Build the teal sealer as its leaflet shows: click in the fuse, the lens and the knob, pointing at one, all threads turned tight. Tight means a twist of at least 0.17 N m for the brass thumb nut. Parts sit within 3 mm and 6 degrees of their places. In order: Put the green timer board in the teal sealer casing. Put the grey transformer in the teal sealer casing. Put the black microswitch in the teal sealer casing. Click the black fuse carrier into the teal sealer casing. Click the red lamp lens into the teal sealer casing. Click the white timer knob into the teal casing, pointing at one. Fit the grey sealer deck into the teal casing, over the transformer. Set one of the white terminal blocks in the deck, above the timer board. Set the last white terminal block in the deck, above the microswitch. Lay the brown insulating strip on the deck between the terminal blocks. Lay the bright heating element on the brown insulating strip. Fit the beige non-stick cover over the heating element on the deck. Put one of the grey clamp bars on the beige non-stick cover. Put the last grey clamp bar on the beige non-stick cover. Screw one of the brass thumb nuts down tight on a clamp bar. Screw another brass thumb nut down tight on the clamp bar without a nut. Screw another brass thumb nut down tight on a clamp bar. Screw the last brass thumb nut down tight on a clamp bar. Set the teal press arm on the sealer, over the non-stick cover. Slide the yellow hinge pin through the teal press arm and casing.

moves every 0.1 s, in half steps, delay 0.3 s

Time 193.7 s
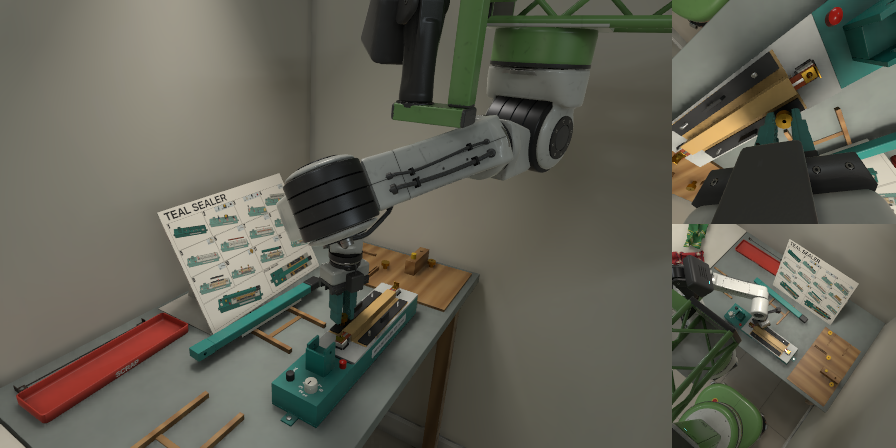C522 R509640450499600500418500442023e501547375

hold
hold
R500486500e506506494
R502472500500500500503e509502488
R504450506500496500500e509500488
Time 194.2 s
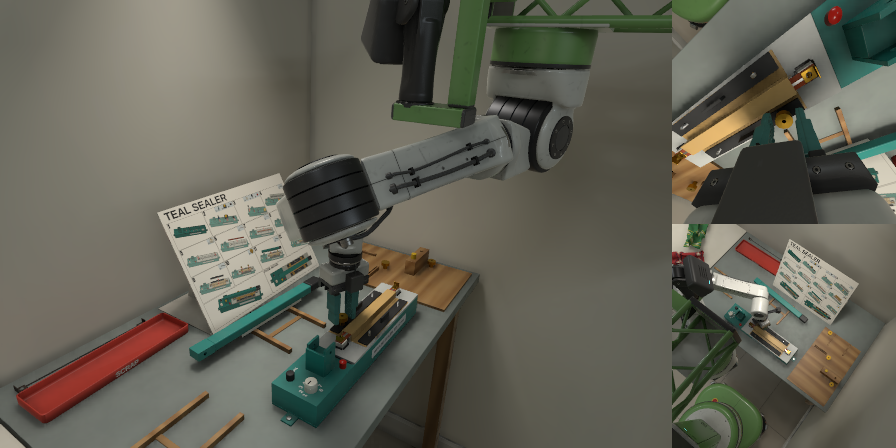C522 R509640450499600500418500443033e501547375

R507438518500488500500e500496500
R519456549500470500500e480518537
R531482582500450500500
R538498600500440500500
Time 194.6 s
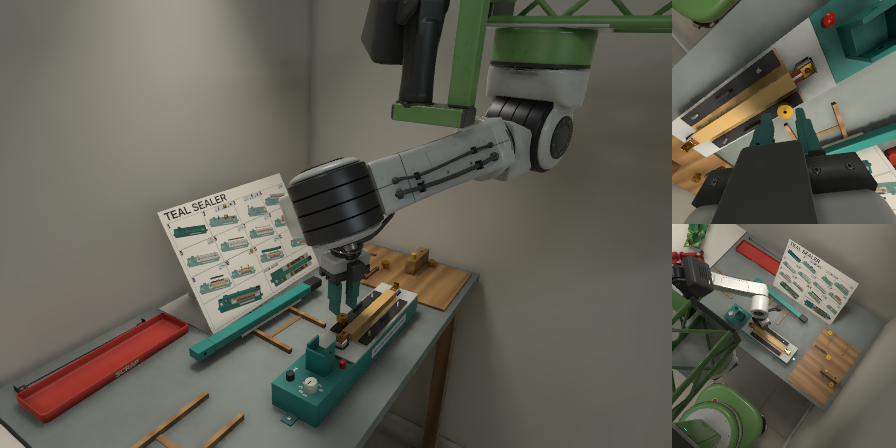C522 R510632451499600500419500441036e503548373

R538500600500438500500
R538500600500438500500
R536500600500438500500
R538500600500438500500
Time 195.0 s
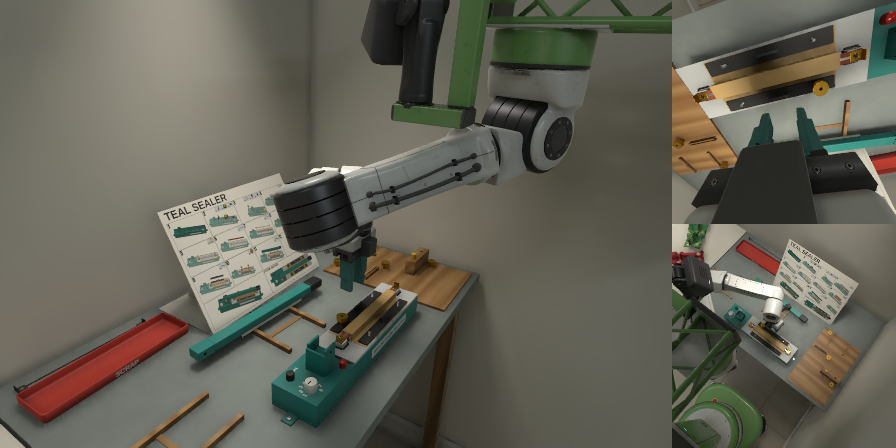C522 R516629468499600500446500416036e497555386

R538500598500438500500
R538500598500438500500
R538500598502438500500
R538500600502440500500
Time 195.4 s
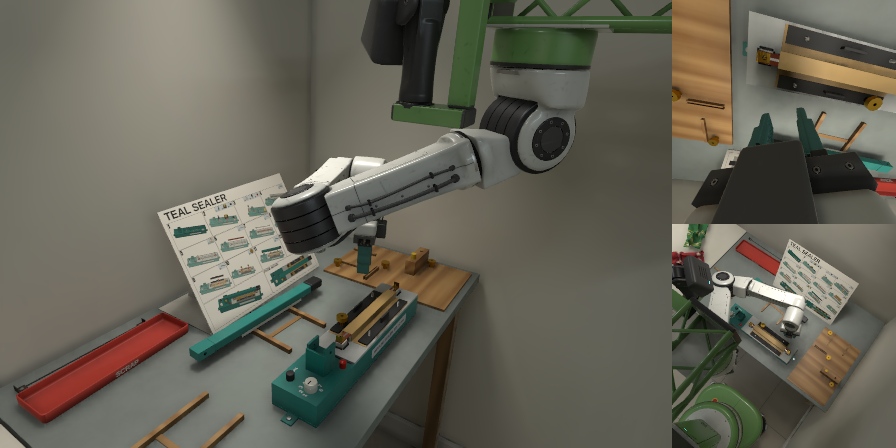C522 R524629490500600499488499401036e493567410

R538500600502440500500
R538498598500438500500
R538498598500438502500e534512602
R538500600502438502500e536506598
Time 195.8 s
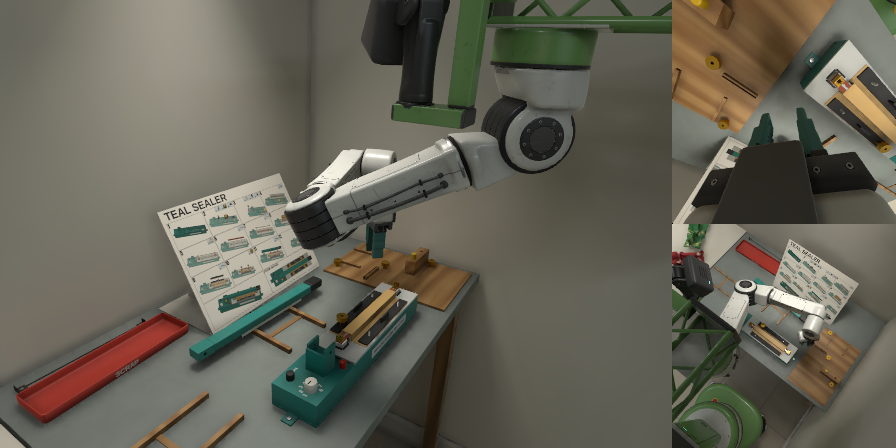C522 R531629511500600500533499405036e495576434

R536504596502442500500
R528528578502452500500
R521552555502466500500
R510562531502482500500
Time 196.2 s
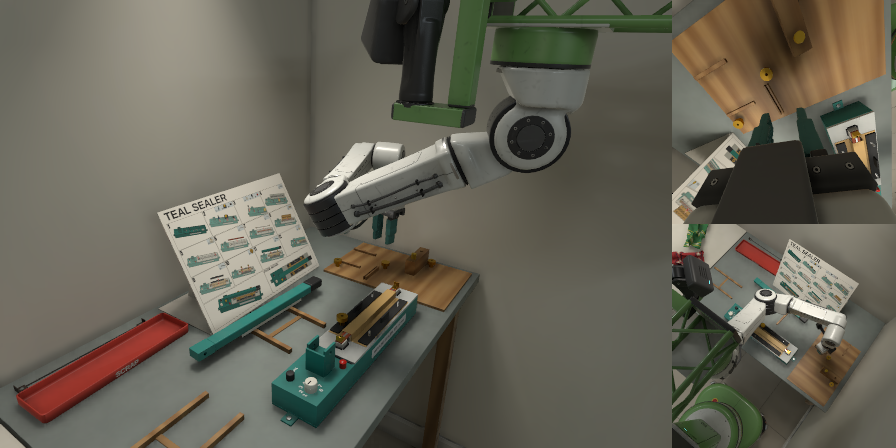C522 R539629532500600499571500430036e503579456

R501558510
R498542500
R498526500
R498512500
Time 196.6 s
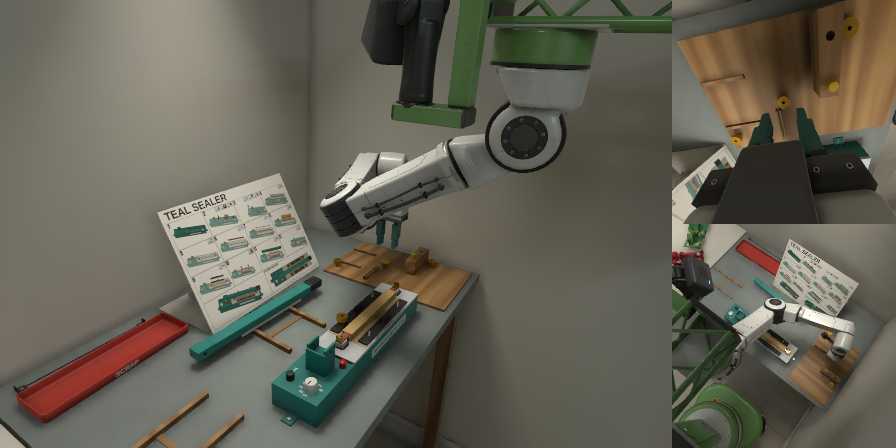C522 R543639542501600499584499446036e511584466

hold
hold
hold
hold
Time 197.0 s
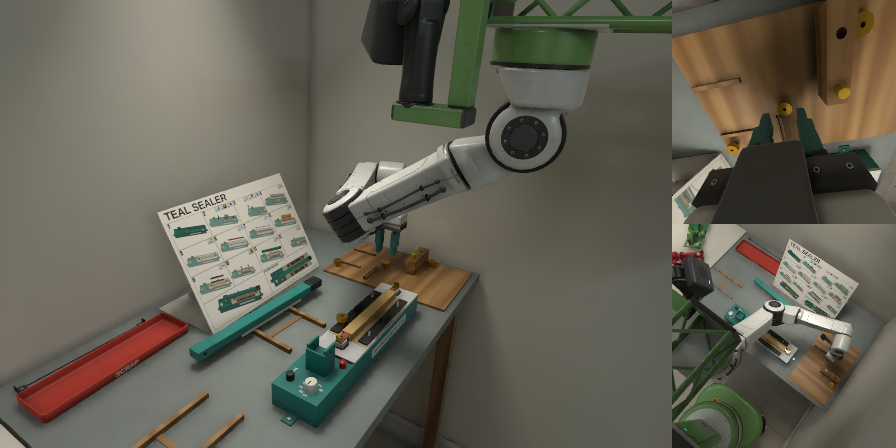C522 R543644542500600500584500446036e512586465

R502508500
R502520500
R502532498
R500536498500498500500
R500530500e504504498
R500520500500500502464
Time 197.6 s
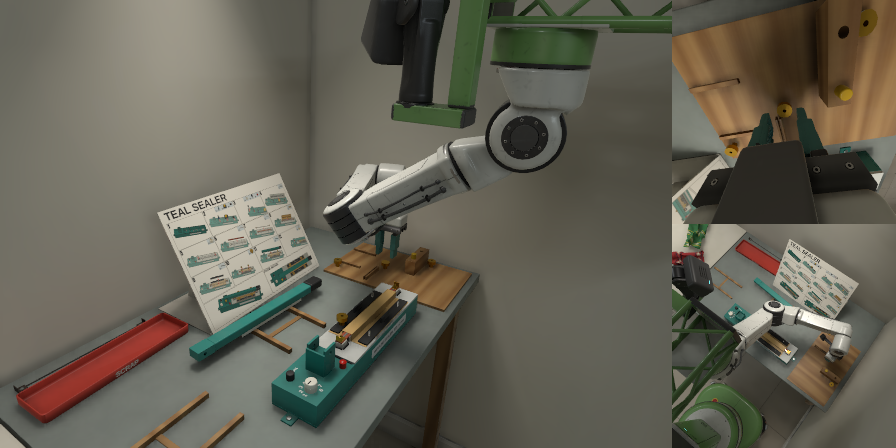C522 R543646542500600500584500446036e513587465

hold
R500502500
hold
hold
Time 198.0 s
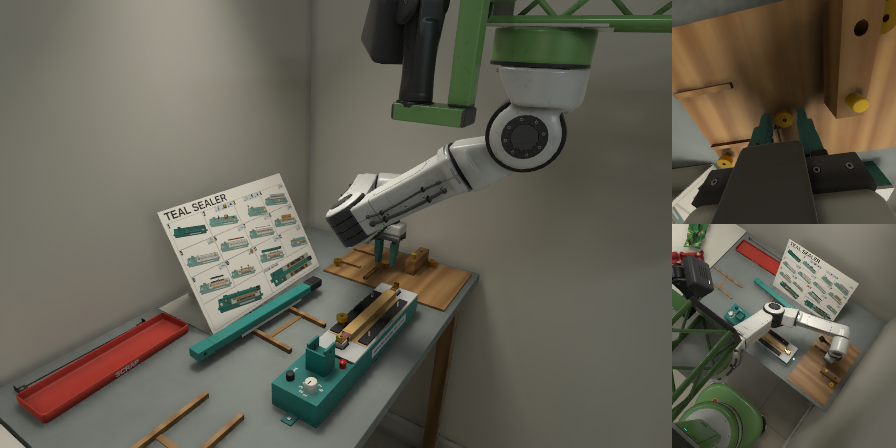C522 R543653542500600500584500446036e514589465

hold
hold
hold
R500486500
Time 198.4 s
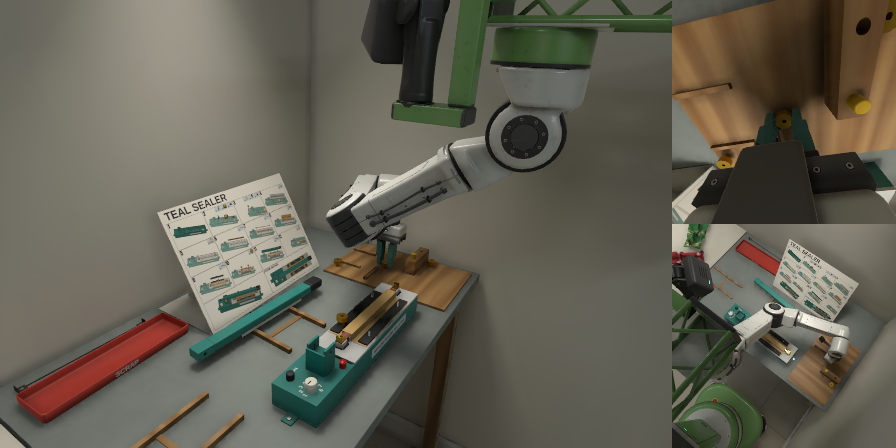C522 R543653542500600500584500446023e514589465

R500468500
R500440500
R500416498
R500400492500496498500
R501398480500486500500e472464498
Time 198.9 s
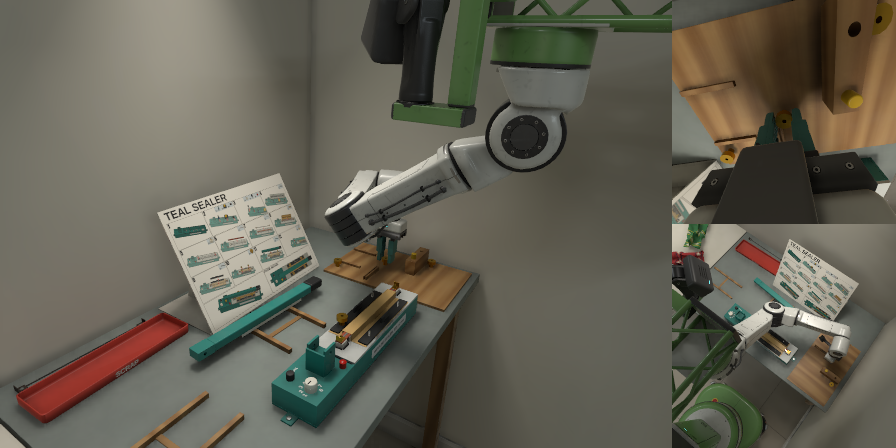C522 R543649542500600500584500446023e513588465

R501426448500466500500e459464474
R499460414498446500500e451466445
R496484394498436498500e450472423
R498496390498432498500e459480415
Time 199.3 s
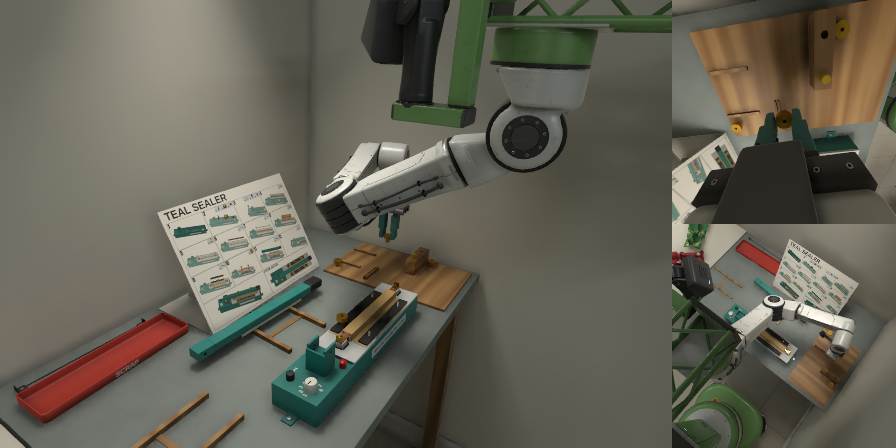C522 R543628539500600501588501453023e508581465

R500502390498430498500e471494412
R500502390498430500500e475496408
R501502388498430500500e481498405
R499500388498430498500e486492401
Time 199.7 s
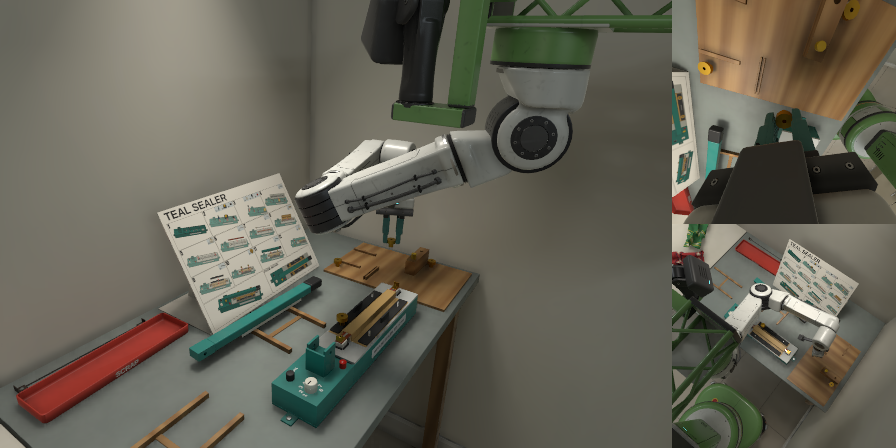C522 R543625517500600501600500498023e499575450

R498500390498430498500e492492395
R498500390498430498500e504498388
R500504392498432500500e504488388
R500510400498436500500e514490391
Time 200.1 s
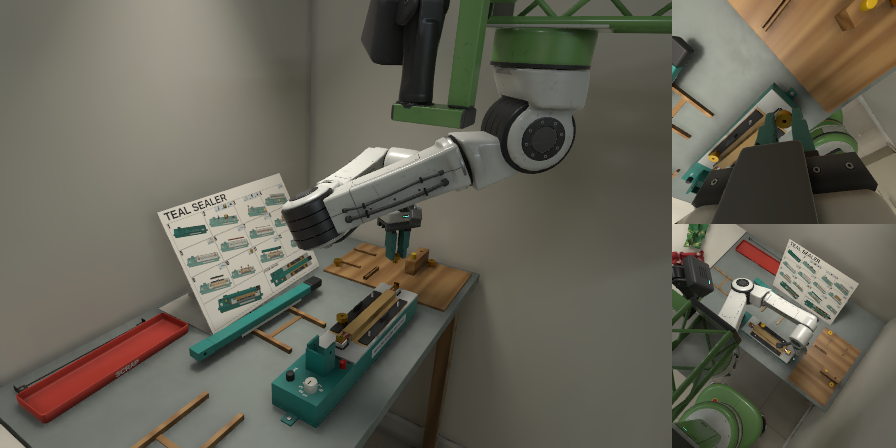C522 R542625494500600500588500547023e494575430

R500532434498458500500e521506417
R502552470500480498500e523518453
R500548492e515518479
R500528498e508512492
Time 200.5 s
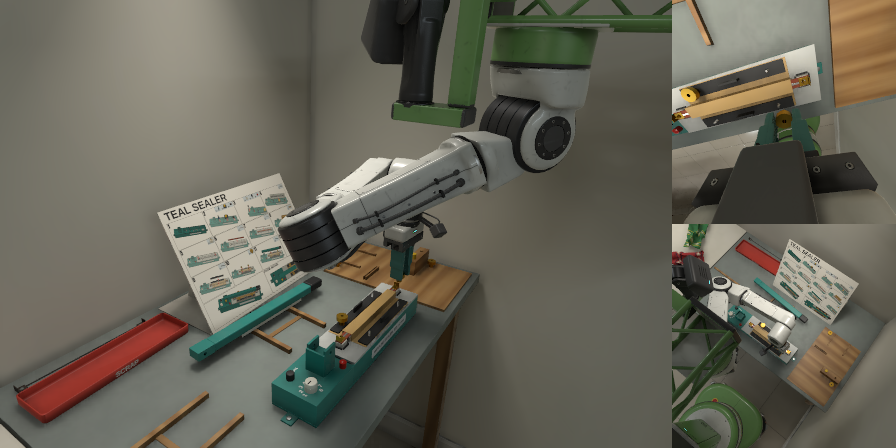C522 R542627473500600500558500582023e496573406

R500512500
R500504500
R500500500
hold
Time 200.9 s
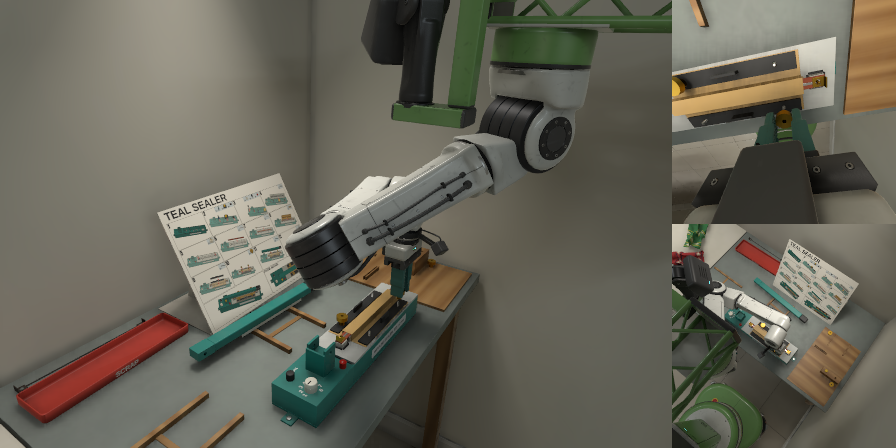C522 R543635471500600500554500584023e500576400

hold
R500504500
R502510500
R502512500
R500512500
R500512500
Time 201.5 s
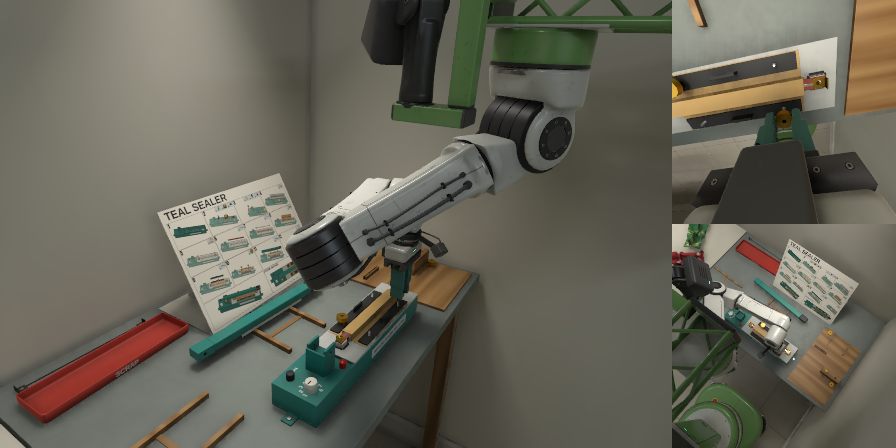C522 R542636471500600500554500584023e500576399

R500510500
R500506500
hold
hold
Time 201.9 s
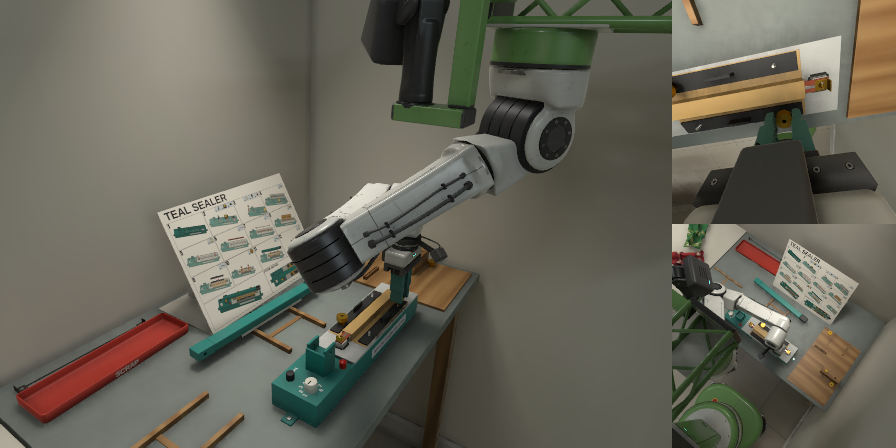C522 R543639471500600500554500584023e500577399

R500502500500544500500
R500502500500590500500
R500502500500608500500e455426545
R500502500500610500500
R502502500500612500500
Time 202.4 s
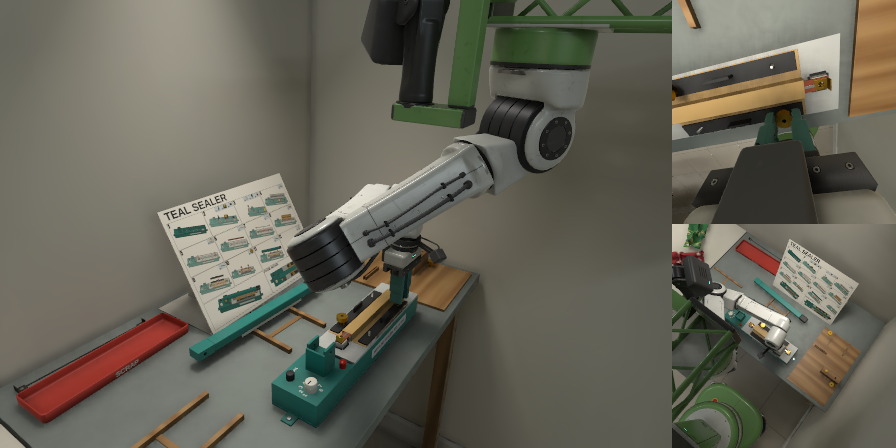C522 R543639470500600500563500578022e499575400

R502502500500612500500
R502502500500610500500
R502502500500610500500e480434561
R502502500500610500500
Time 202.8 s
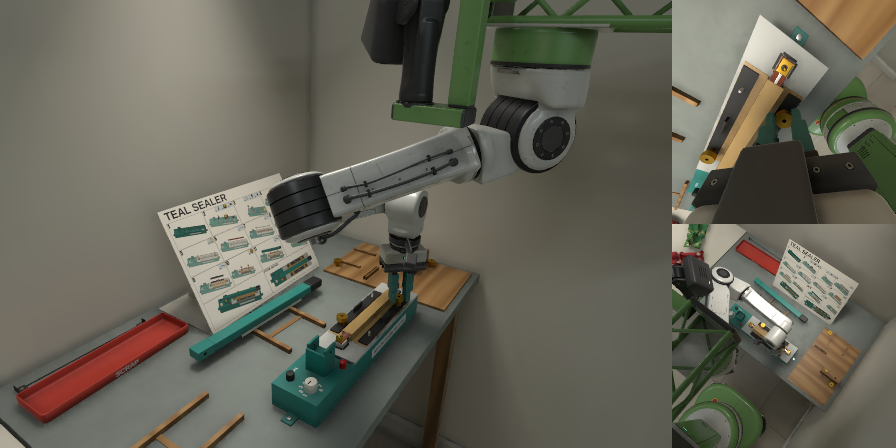C522 R542639470500600500600500509022e490560409

R504502500500610500500
R504502500500610498500e494436568
R504502500500612498500
R504502500500612498500
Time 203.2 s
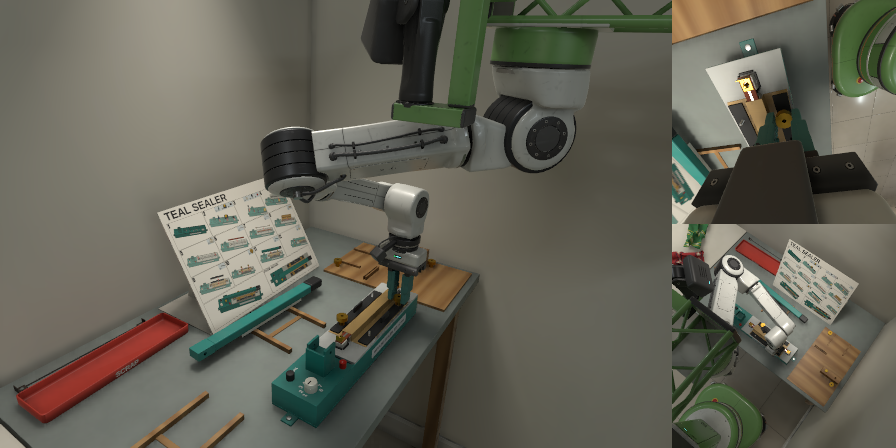C522 R542639470500600500575500434022e486546421

R504502500500604500500e508446571
R504502500500566500500
hold
hold
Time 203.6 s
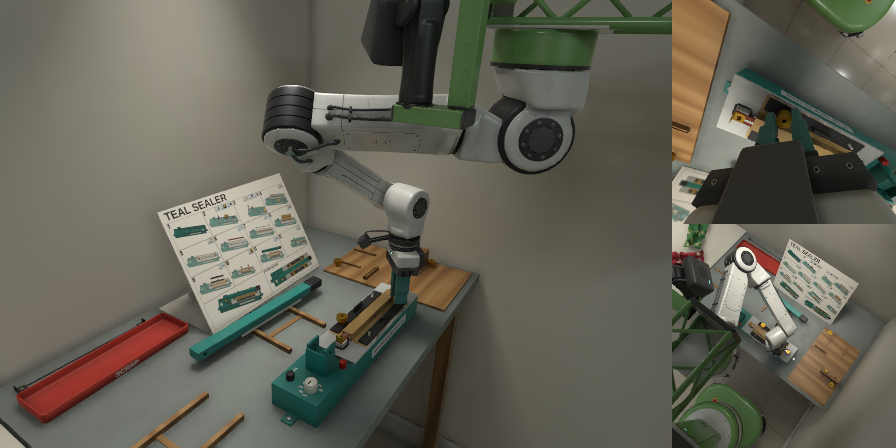C522 R542639471500600499504499400022e485532435

hold
R504502498500546498500e500502500
R504502498500590498500e500502500
R504502498500608498500e500502500
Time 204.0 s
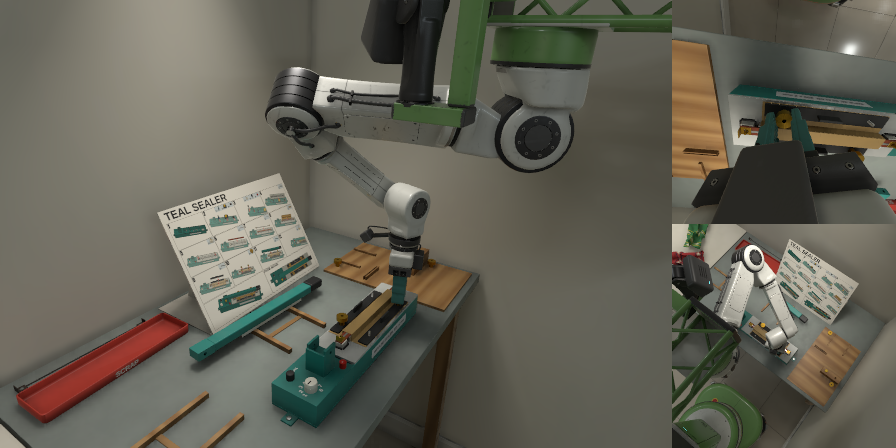C522 R542639471500600499475499403022e486528441

R504502498500610498500e498506494
R504502498500612498500e500502500
R504502498500610498500e500502500
R504502498500610498500e505492516
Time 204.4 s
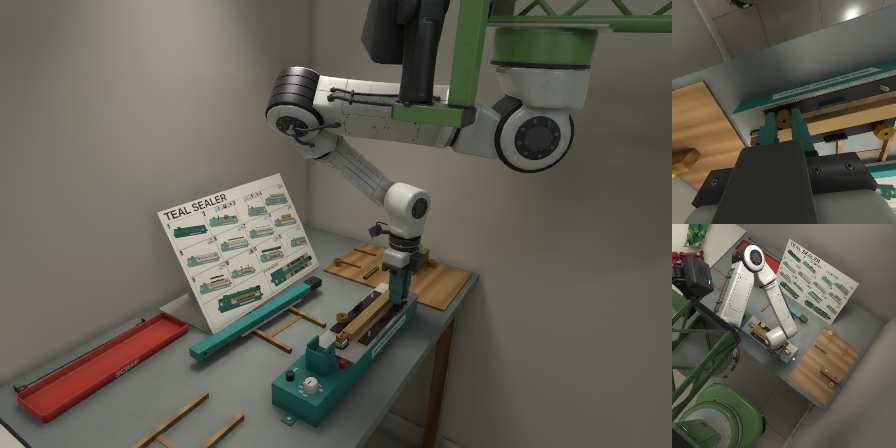C522 R542639471500600500431500428022e486527441

R502502498498604498510
R502502498498566498508
R502502498500526500500
hold
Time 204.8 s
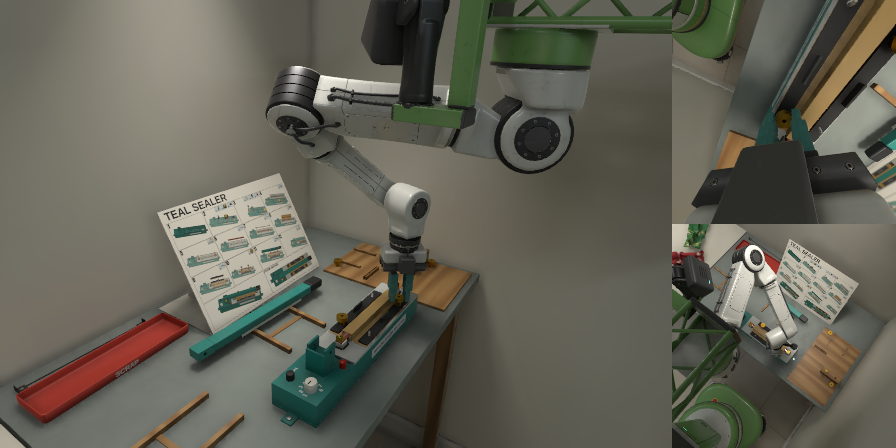C522 R542639471500600500400500500022e487527442

hold
hold
hold
hold
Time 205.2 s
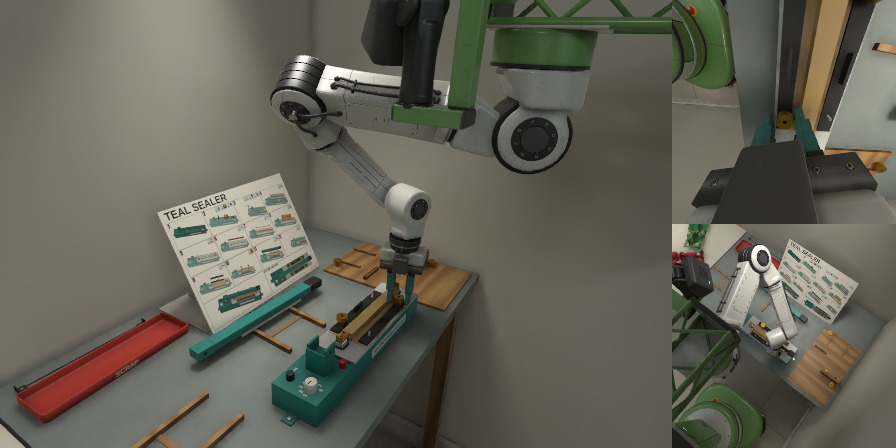C522 R542640470500600500404500530030e488523448

R500500500500456500500
R500500500500412500500
R500500498500394500500
R500498500500394500500
R500498500500394500500
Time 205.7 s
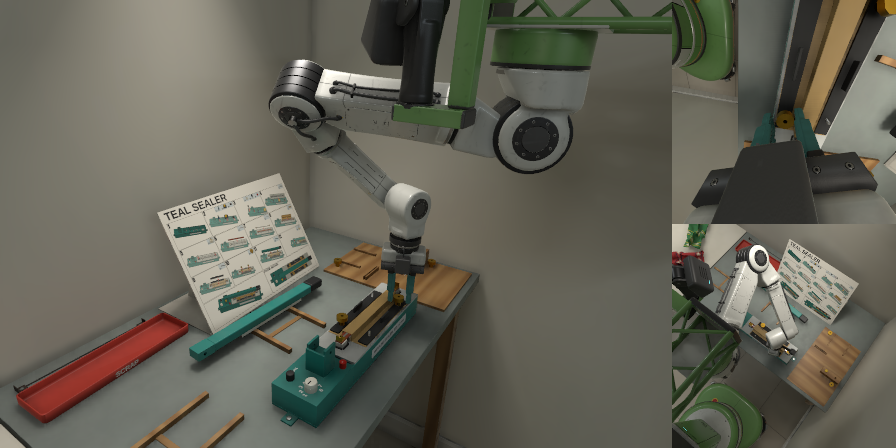C522 R543640471500600500400500508030e487525446

R500500500500394502500
R500500500500394502500
R500500500500394500500
R500500500500394500500
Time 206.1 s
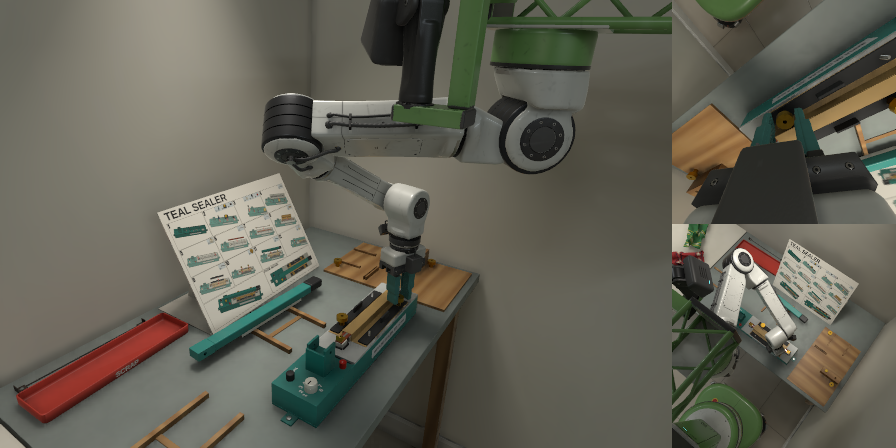C522 R542640471501600500423500436030e485537430

R500500500500394502500
R500500500500394502500
R500500500500394500500
R500500500500394500500
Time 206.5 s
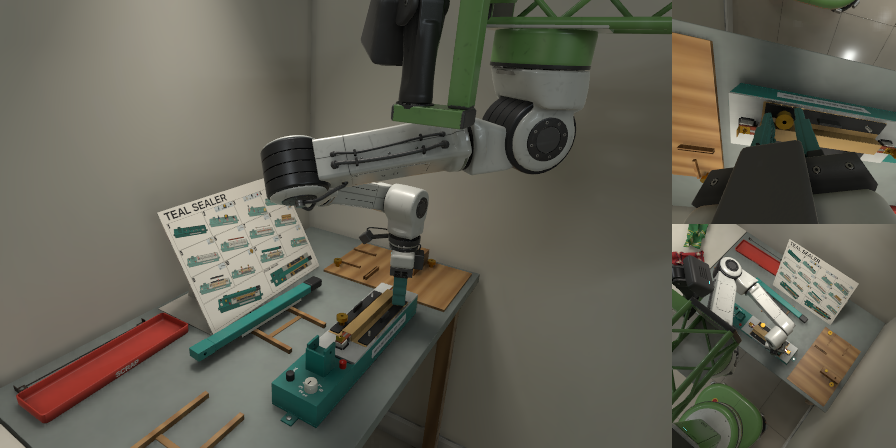C522 R542640471500600500491500400030e487550417

R500500500498392500500
R502500500498392500500e544574459
R500500500500402502500
R500500500500438502500
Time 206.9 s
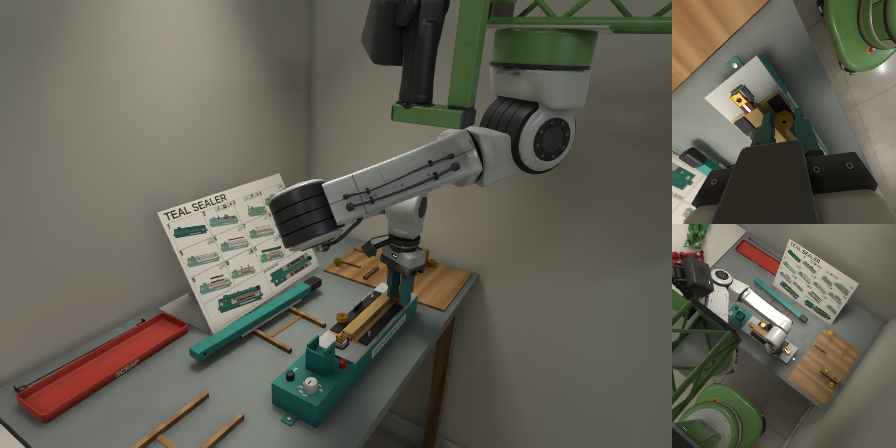C522 R542640471501600500564499423030e492564406

R500500500
hold
R500498500500500500500
hold
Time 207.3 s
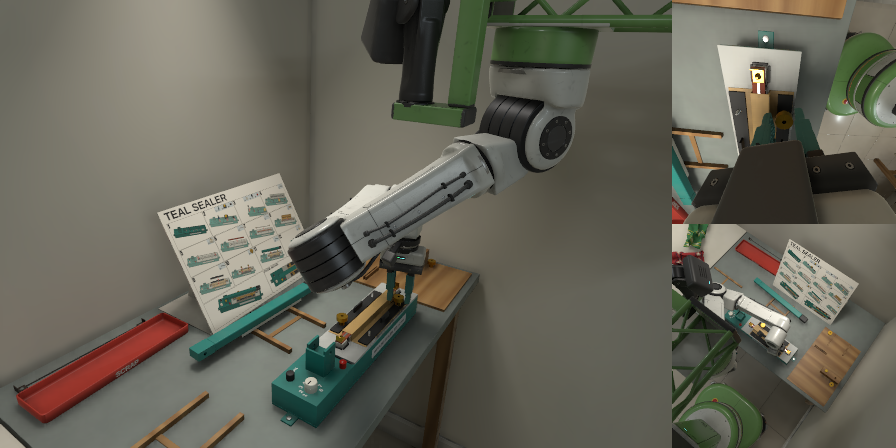C522 R542640471500600500596499471030e501577399

R500500500500494500500
R502500500500458500500
R502500500500418500500
R500500500500396502500
R500500500500394502500e531536488
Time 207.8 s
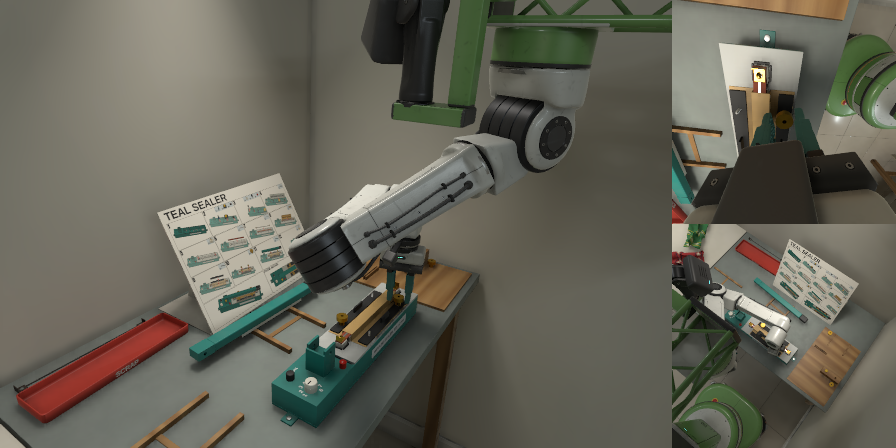C522 R542640471500600499596499473030e501578399

R500498500500394500500e510512497
R500498500500394500500e502504500
R500500500500392500500e502502500
R500500500500394500500e498496502
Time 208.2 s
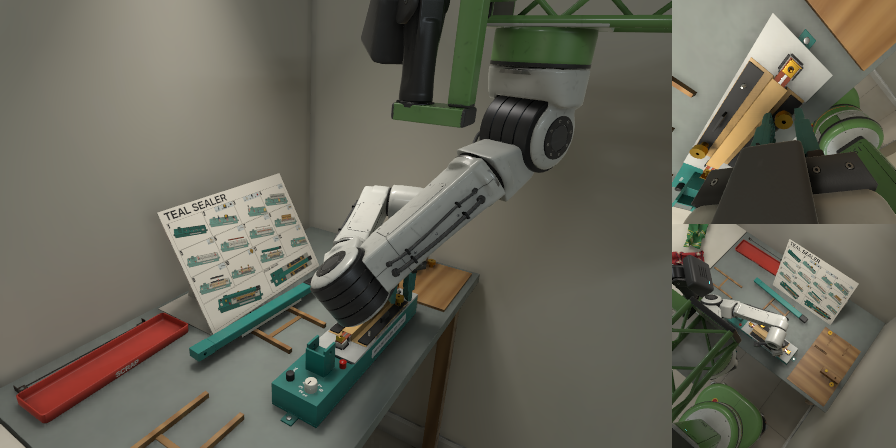C522 R542640471500600500592500539030e510588395

R500500500498394500500e496496502
R500498500500394500500e496494504
R500498500500392500500e502502500
R502500500500400500484e516516495
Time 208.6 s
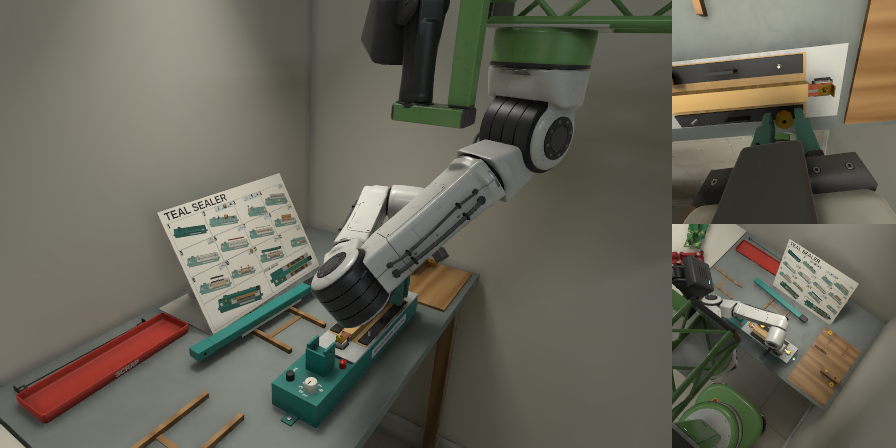C522 R542640471500600500537500593030e510588395

R502500500500436500500
hold
hold
R500500500
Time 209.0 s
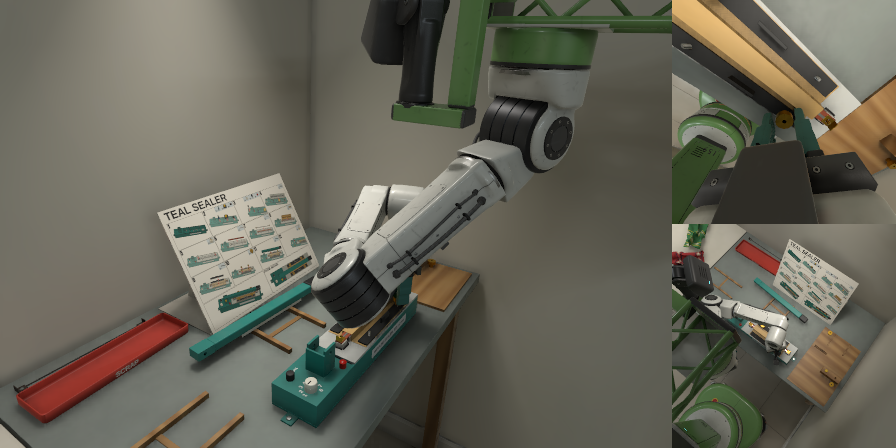C522 R542639471501600500462501593030e511589395

hold
hold
hold
hold
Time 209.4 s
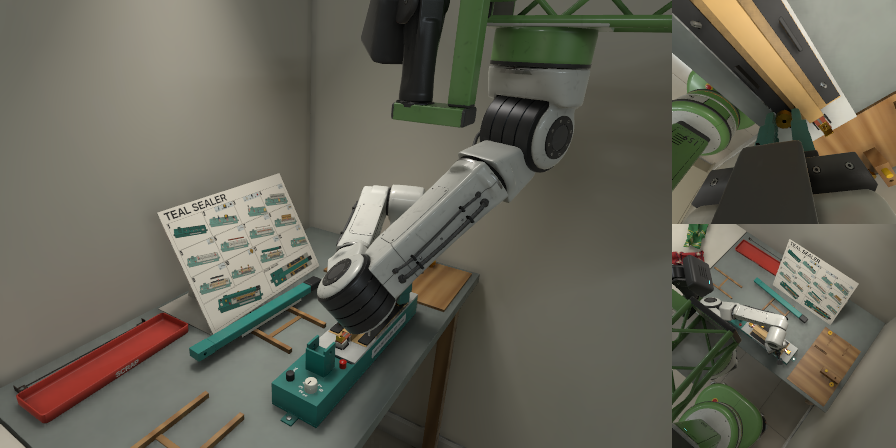C522 R542639471500600500453500588022e512591394

R500500500500544500500
R500500500500588500500e445440523
R500500500500606500500
R500500500500608500500
R500500500500608500500
R500500500500608500500e451426543
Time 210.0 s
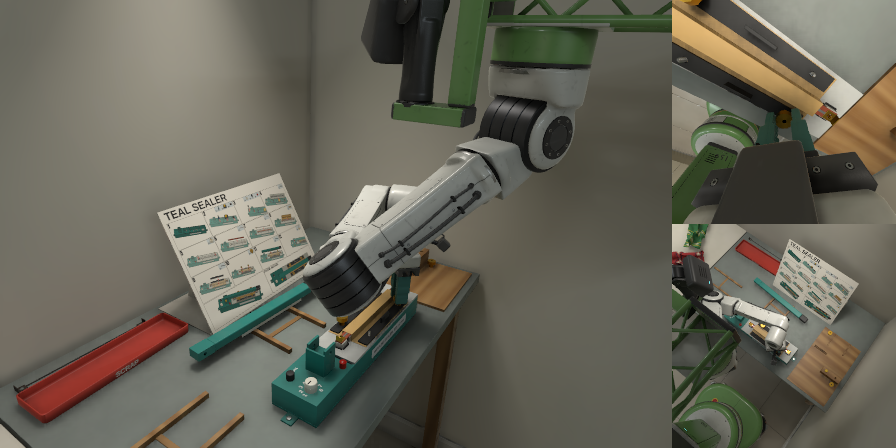C522 R542639471501600500492500600022e507585396

R500500500500608500500
R500500500500608500500
R500500500500608500500
R500500500500608500500e471430552
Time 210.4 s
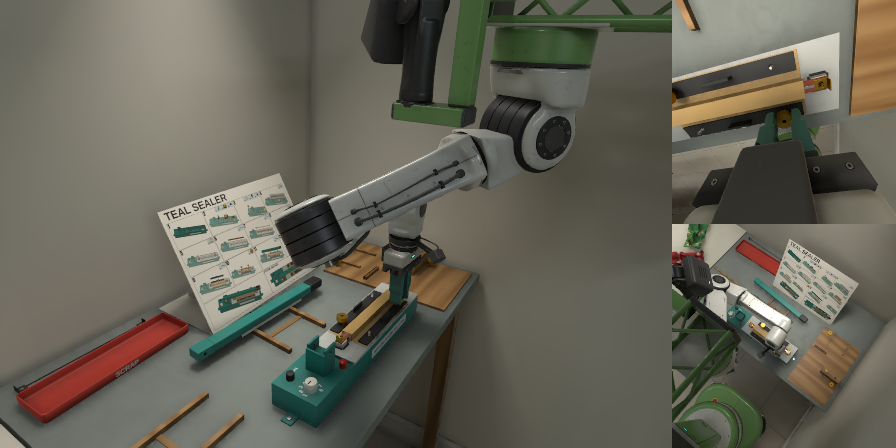C522 R542639471500600499566500575022e495570403

R500500500500608500500
R500500500500610498500
R502500500500608498500e487434559
R502500500500600500500
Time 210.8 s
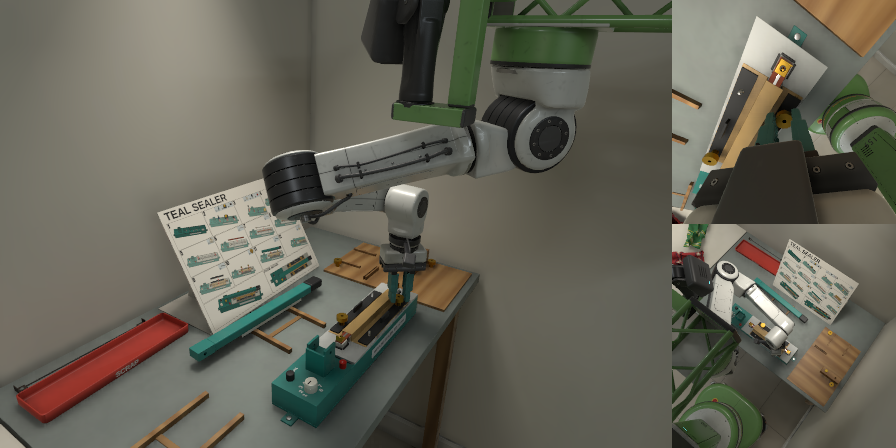C522 R542639470500600499600500506022e488555414

R502500500500564500500
R502500500500524500500
hold
hold
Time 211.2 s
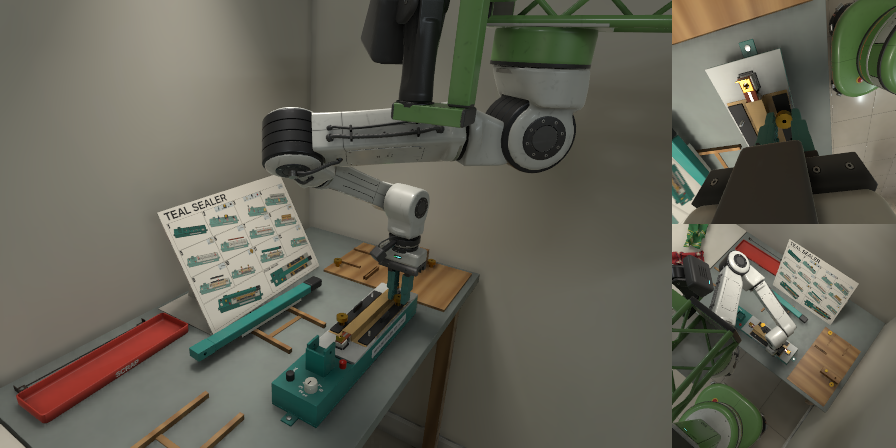C522 R542640471500600499577499437022e485541426

R502500500500544500500
R502500500500588498500
R502500500500606498500e506440568
R502500500500608498500e508444565
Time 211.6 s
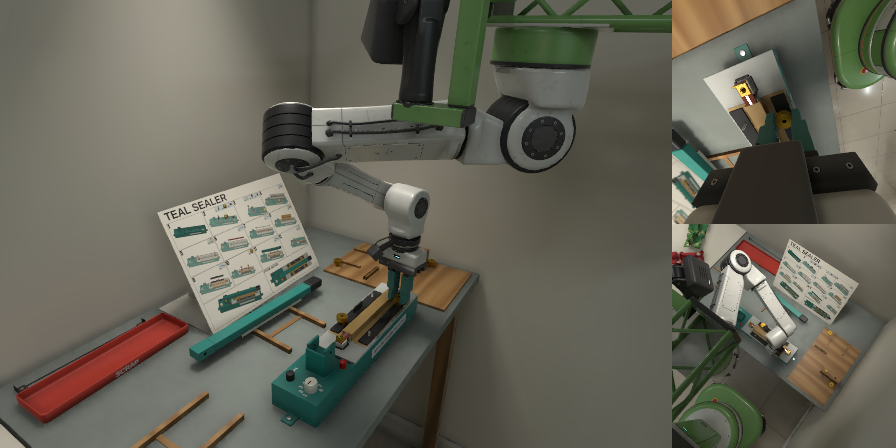C522 R542640471500600499572499431022e485540428

R502500500500608498500e506472534
R502500500500608498500e500494504
R502500500500608498500e500500500
R502500500500608500500e500502502
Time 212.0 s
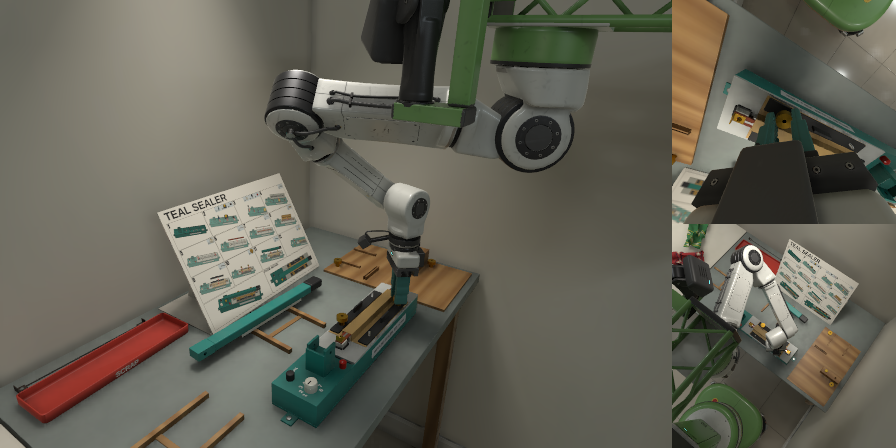C522 R542640471500600499503499400022e486529440

R502500500500608498500e500504498
R502500500500608498500e500500500
R502500500500608498500e500500500
R502500500500608498500e498504494
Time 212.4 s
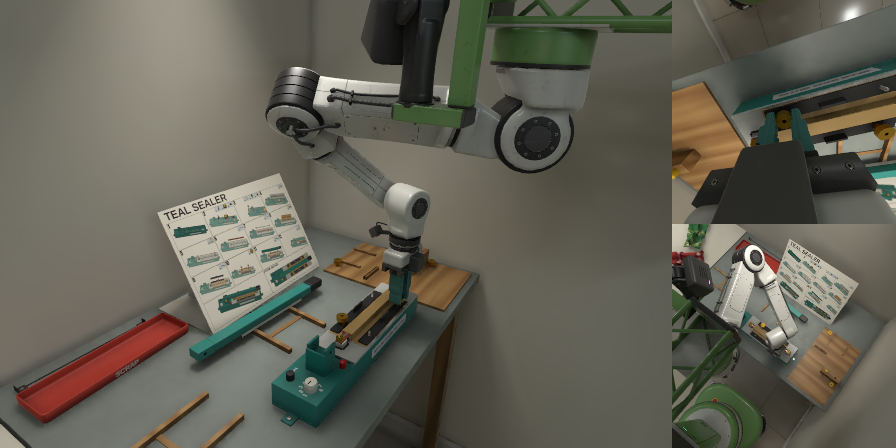C522 R542640471500600499430499428022e486528441

R502500500500608498500e502494508
R502500500500608498500
R502500500500608498500
R502500500500602498510
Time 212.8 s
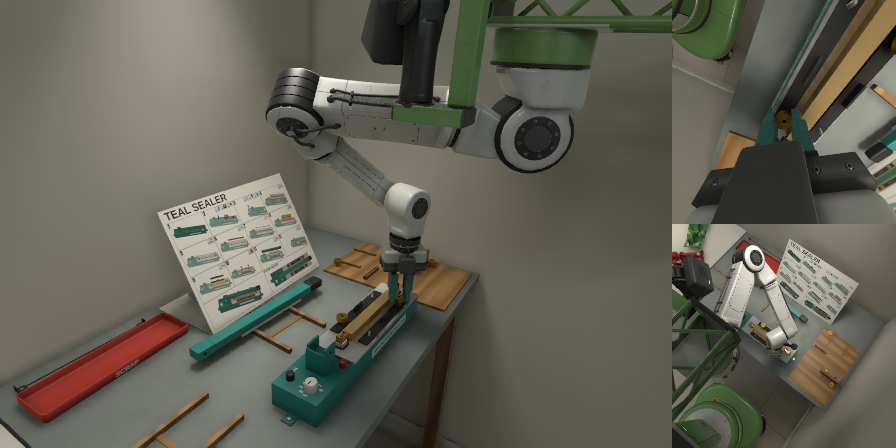C522 R542640471500600499400500499022e486528441

R500500500500564498508
R500500500500524498500
hold
hold
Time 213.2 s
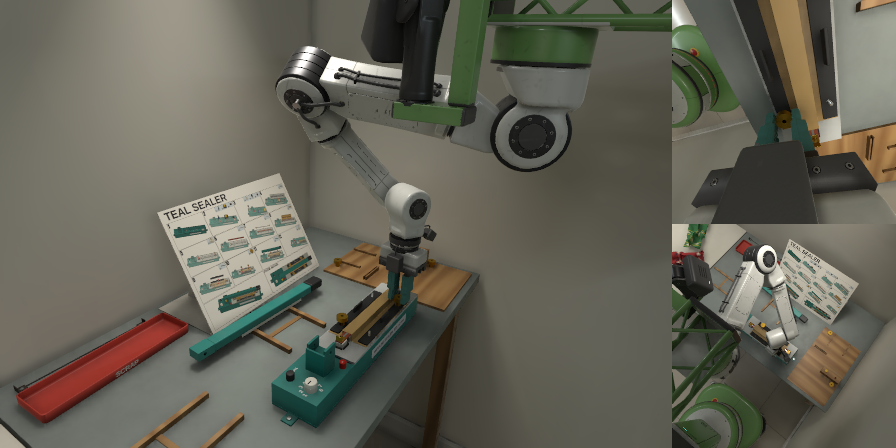C522 R542640471500600499426500567022e490520453

hold
hold
hold
hold
R500498500500456500500
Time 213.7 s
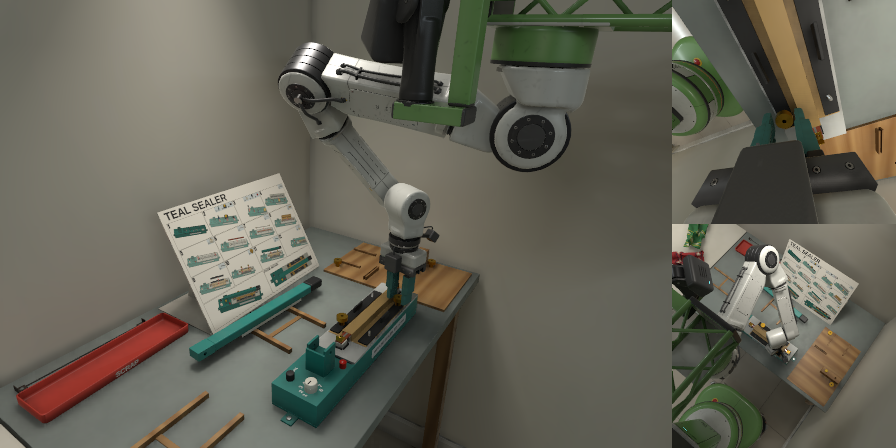C522 R542640471501600500429501570030e491518455

R500498500500414502500
R500500498500396502500
R502500500500394500500
R500500500500392500500
R500500500500394500500
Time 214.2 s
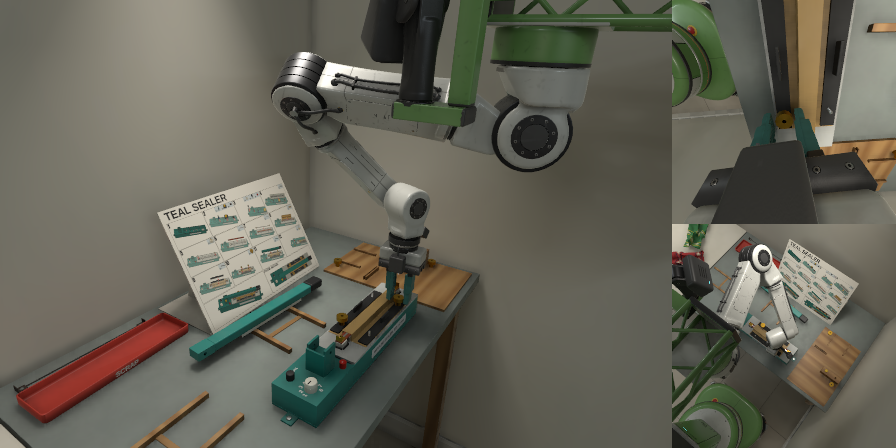C522 R542640471500600499407500537030e488522449

R500500500500394502500
R500500500500394502500
R500500500500394500500
R500500500500394500500
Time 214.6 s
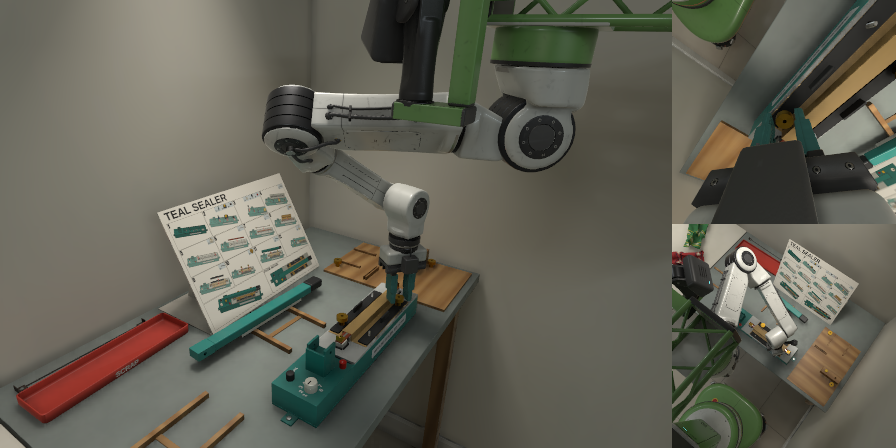C522 R542640471501600499408500460030e485534433

R500500500500394502500
R502500500500394502500
R502500500500394500500
R500500500500394500500
